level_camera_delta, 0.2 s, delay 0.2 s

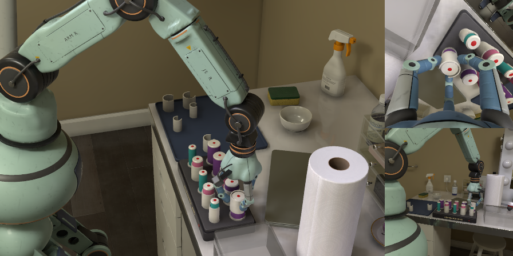R 112 1011 1108, -1 100 0, -33 0 94, 36, tips 0 -24 146, 24 14 146, -22 13 146. Base. Camera 1101, 0 58 81, 100 0 0

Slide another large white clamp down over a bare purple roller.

R500519500500500500485t500508497i491494496m510495496 B500500500
